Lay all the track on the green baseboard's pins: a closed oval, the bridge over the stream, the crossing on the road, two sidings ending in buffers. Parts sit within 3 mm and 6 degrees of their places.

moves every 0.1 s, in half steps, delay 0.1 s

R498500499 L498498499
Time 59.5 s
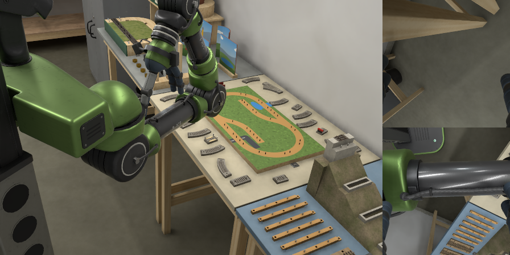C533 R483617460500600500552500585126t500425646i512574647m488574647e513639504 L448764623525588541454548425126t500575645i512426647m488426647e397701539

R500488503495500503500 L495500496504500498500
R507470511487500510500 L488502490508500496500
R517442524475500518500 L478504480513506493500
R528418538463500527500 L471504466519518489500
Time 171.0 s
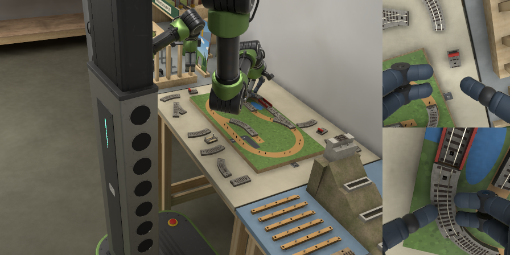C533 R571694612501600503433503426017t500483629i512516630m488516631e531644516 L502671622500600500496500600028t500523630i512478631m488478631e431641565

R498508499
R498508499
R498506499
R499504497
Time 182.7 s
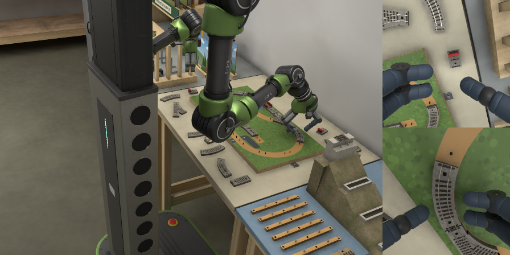C533 R604692543502600500400503495035t500474629i512526631m488526631e520648487 L503671622500600500496500600028t500523630i512478631m488478631e431641565

R536478518499536502500
R556488528499554502500
R574494540499570502500
R590500548500584500500
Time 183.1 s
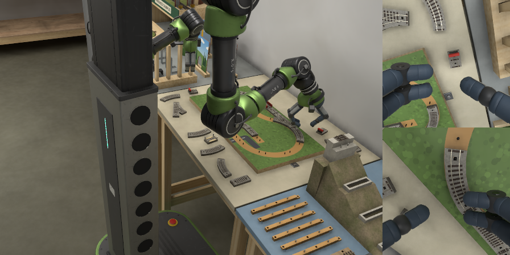C533 R611688547502600500402502518035t500474629i512526631m488526631e526648493 L502671622500600500496500600028t500523630i512478631m488478631e431641565

R592510549498588499500
R585524545498582499500
R567532536498566499500
R549530527499550497500
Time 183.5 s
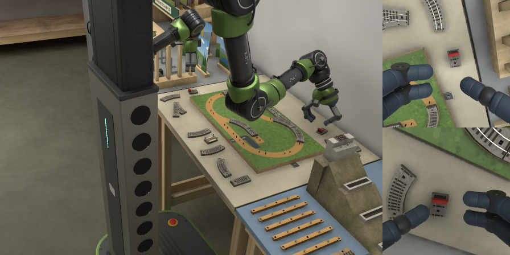C533 R626691555501600498423502563035t500474629i512526631m488526631e545643509 L503671622500600500496500600028t500523630i512478631m488478631e431641565

R531522515499532497500
hold
R504504500
hold
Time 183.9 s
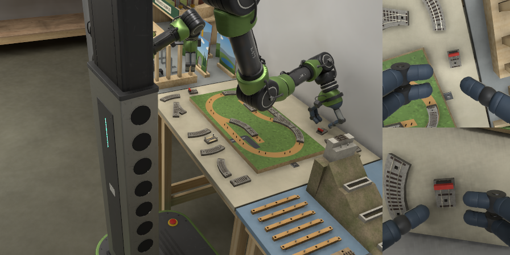C533 R632695558501600498436503577035t500474629i512526631m488526631e554639516 L503671622500600500496500600028t500523630i512478631m488478631e431641565

hold
hold
R498510499502500501500
R497522498
R497530498
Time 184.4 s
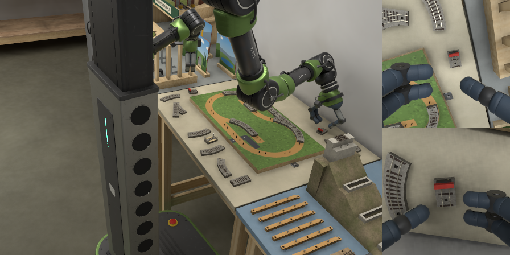C533 R632695558502600498436503576035t500474629i512526631m488526631e554639516 L503671622500600500496500600028t500523630i512478631m488478631e431641565

R497528498
R498520499
R498512499
R500506500
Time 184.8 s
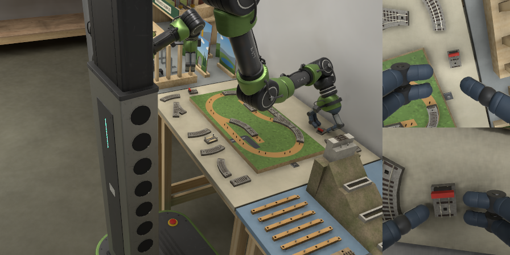C533 R632700558501600498436502577035t500474629i512526631m488526631e554639516 L503671622500600500496500600028t500523630i512478631m488478631e431641565

hold
hold
hold
Rt500504500i500495499m500495499
Rt500505500m500494499
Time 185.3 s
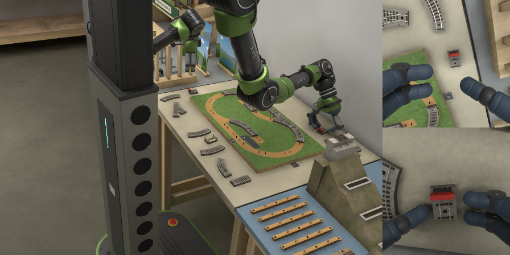C533 R632701558501600498436502576035t500474629i512526631m488526631e554638516 L503671622500600500496500600028t500523630i512478631m488478631e431641565

Rt500505500i500495500
Rt500505500i500495500m500495500
Rt500505500i500495500m500495500
Rt500505500i500495500m500495500
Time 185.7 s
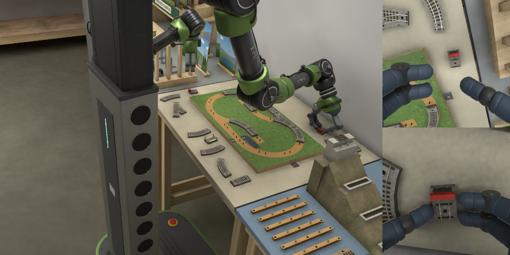C533 R632701558501600498436502577024t500479629i512520631m488520630e554638516 L503671622500600500496500600028t500523630i512478631m488478631e431641565

Rt500505500i500495500m500495500
Rt500501500i500499500m500499500
Rt500502499i500499499m500499499
Rt500503497i500498498m500497498
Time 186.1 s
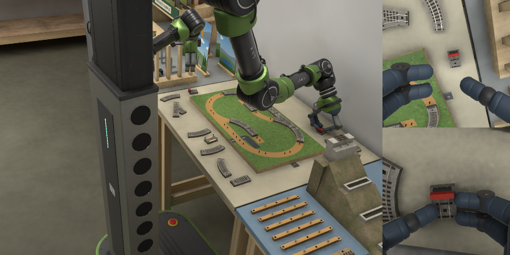C533 R632701558501600498436502577016t500483630i512516631m488516631e554638516 L503671622500600500496500600028t500523630i512478631m488478631e431641565

Rt500505497i500496498m500496498
R498494499t500506497i500495498m500495498
R497484498
R498468499t500507497i500494498m500494498
R497456498500498500500
R484446495500492500500
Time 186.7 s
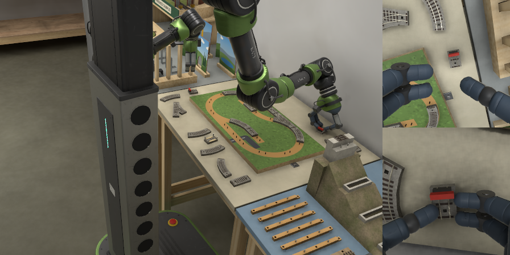C533 R632699558501600498436502577016t500483629i512516631m488516631e554639516 L503671622500600500496500600028t500523630i512478631m488478631e431641565

R467444488500482500500
R440452479500468500500
R419466470500456500500
R398482463500444500500
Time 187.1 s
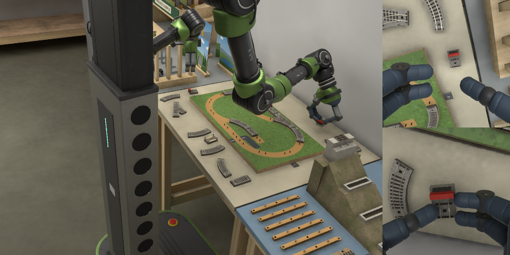C533 R627690557501600499429502570016t500483629i512516631m488516631e549641513 L503671622500600500496500600028t500523630i512478631m488478631e431641565

R384492459500436500500
R376498457500430500500
R375500458502428501500
R375500458502428501500
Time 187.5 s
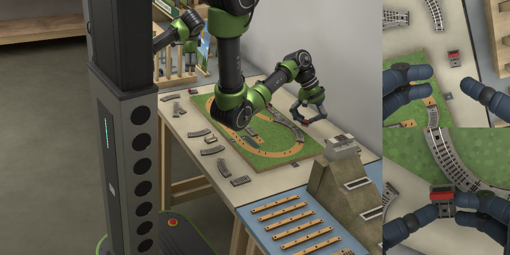C533 R608687550502600499408502540016t500483629i512516631m488516631e531648498 L502671622500600500496500600028t500523630i512478631m488478631e431641565

R376500457500428500500
R374502455500428500500
R376504457500430500500
R387512461502438501500
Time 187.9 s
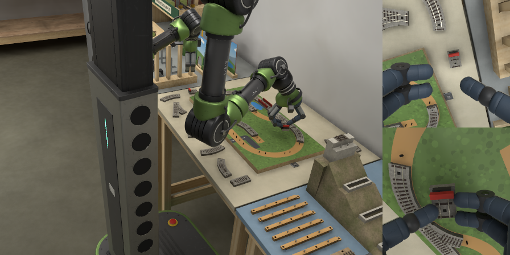C533 R589687544502600500400502503016t500483629i512516631m488516631e513647478 L503671622500600500496500600028t500523630i512478631m488478631e431641565

R403520467502446501500
R428524475501460503500
R450522482499470502500
R472514492
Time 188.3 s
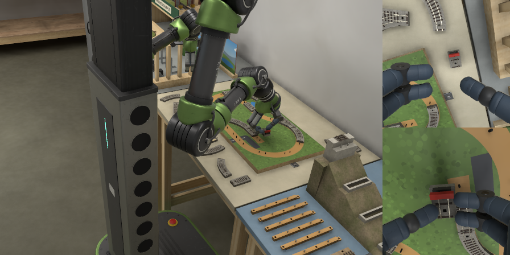C533 R570690537502600501406503466016t500483629i512516631m488516631e502641460 L502671622500600500496500600028t500523630i512478631m488478631e431641565

R486508496500492500500
hold
hold
hold
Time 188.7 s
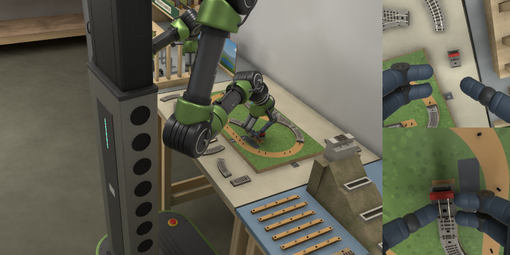C533 R565692536502600501410502457016t500483629i512516631m488516631e500640456 L502671622500600500496500600028t500523630i512478631m488478631e431641565

hold
hold
R502500501
hold
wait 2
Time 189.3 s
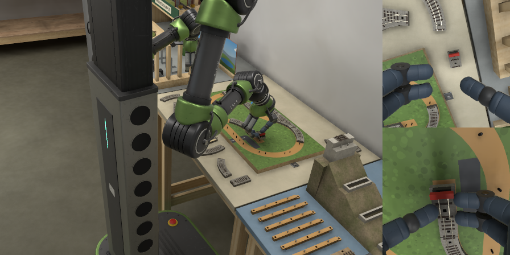C533 R565692536502600501410502457016t500483629i512516631m488516631e500640456 L502671622500600500496500600028t500523630i512478631m488478631e431641565

R499506502
R497510501
R497514501
R497512501
R500510500
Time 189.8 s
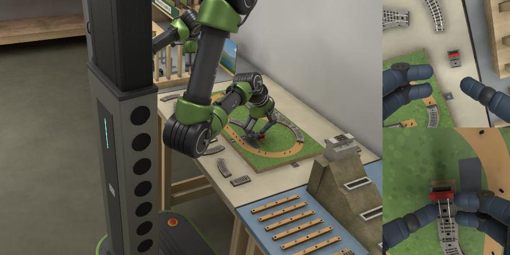C533 R565694536502600501410502457016t500483629i512516631m488516631e500640456 L502671622500600500496500600028t500523630i512478631m488478631e431641565

R500510500
R500508500
R500508500
hold
